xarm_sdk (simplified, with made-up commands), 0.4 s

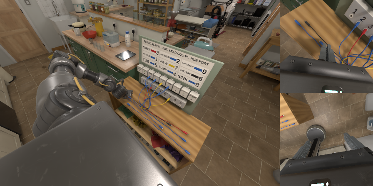R 392 -383 442, 0 0 -100, 0 -100 0, 110. L 430 561 109, 55 36 -75, 59 -81 5, 3. Base. Head 48 47. Camera 104 59 745, 46 51 -73, 74 -67 0
right.set_servo_cartesian([392.1, -383.0, 442.2, -180.0, 0.0, -0.1])
right.set_gripper_position(850)
left.set_servo_cartesian([429.7, 560.9, 108.7, 176.3, -41.0, 38.3])
left.set_gripper_position(22)
base.move(0.0, 0.0, 0.0)
head.move(48.0, 47.0)

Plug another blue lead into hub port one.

right.set_servo_cartesian([391.5, -382.9, 442.5, -180.0, 0.0, -0.1])
left.set_servo_cartesian([446.2, 577.1, 51.7, 178.9, -47.7, 54.1])
left.set_gripper_position(50)
base.move(-0.1, 0.0, 0.0)
head.move(47.8, 47.0)
